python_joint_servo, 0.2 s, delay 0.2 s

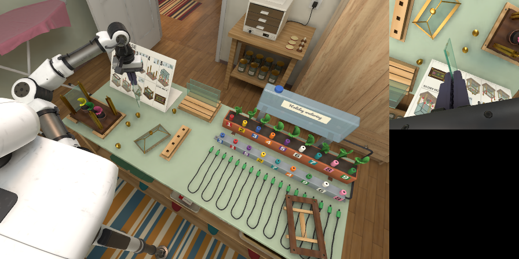R joints -61 109 69 101 -113 -105 -70, 692 53 283, 1 0 -100, -40 92 0, 2. Torso joints 608. Base. Camera 118 -395 916, 54 15 -83, 29 -96 1
arm.servo_j([-1.070, 1.897, 1.205, 1.761, -1.973, -1.841, -1.223])
arm.gripper.move(0.002)
torso.move(0.608)
base.move(0.000, 0.000, 0.000)

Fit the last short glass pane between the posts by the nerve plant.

arm.servo_j([-1.291, 1.911, 1.140, 1.800, -2.016, -1.882, -0.772])
arm.gripper.move(0.000)
